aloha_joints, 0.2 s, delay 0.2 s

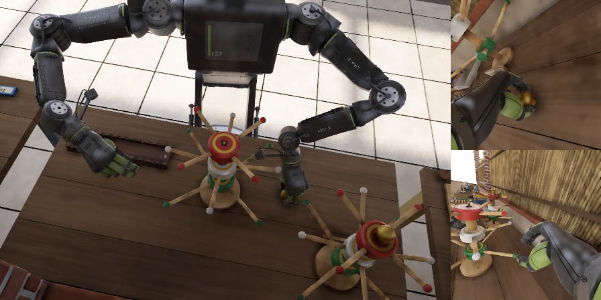R joints 54 80 -60 102 143 -41 -36, 460 -265 270, 2 63 -78, 79 47 40, 30, tips 15 24 124, 23 69 126, 7 69 125, -10 40 66, -21 39 59. L joints 79 45 -123 118 22 -73 117, 418 209 19, 0 2 -100, -95 -30 -1, 29, tips 15 -24 125, 24 -67 126, 6 -70 126, -10 -40 66, -22 -39 59. Torso joints 427. Base. Camera 893 -44 1073, -52 3 -85, -2 100 5
[1.384, 0.787, -2.155, 2.067, 0.383, -1.277, 2.047, 0.30, 0.015, -0.024, 0.125, 0.024, -0.067, 0.126, 0.006, -0.070, 0.126, -0.010, -0.040, 0.066, -0.022, -0.039, 0.059, 0.951, 1.403, -1.040, 1.783, 2.493, -0.720, -0.635, 0.31, 0.015, 0.024, 0.124, 0.023, 0.069, 0.126, 0.007, 0.069, 0.125, -0.010, 0.040, 0.066, -0.021, 0.039, 0.059, 0.427, 0.000, 0.000, 0.000]

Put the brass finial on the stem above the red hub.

[1.410, 0.806, -2.141, 2.104, 0.409, -1.297, 2.027, 0.10, 0.019, -0.059, 0.111, 0.022, -0.052, 0.121, 0.005, -0.053, 0.119, -0.010, -0.040, 0.062, -0.020, -0.039, 0.055, 0.951, 1.403, -1.040, 1.783, 2.493, -0.721, -0.635, 0.31, 0.015, 0.025, 0.124, 0.023, 0.069, 0.126, 0.007, 0.069, 0.125, -0.010, 0.040, 0.066, -0.021, 0.039, 0.059, 0.427, 0.000, 0.000, 0.001]
